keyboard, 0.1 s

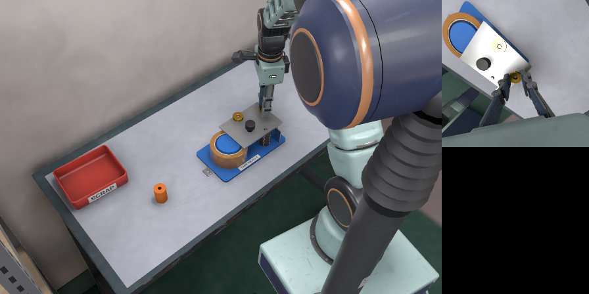R 120 903 897, 0 100 0, -14 0 99, 27. Base. Camera 997, 0 77 64, 100 0 0

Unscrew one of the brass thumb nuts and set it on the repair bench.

> q12 x10
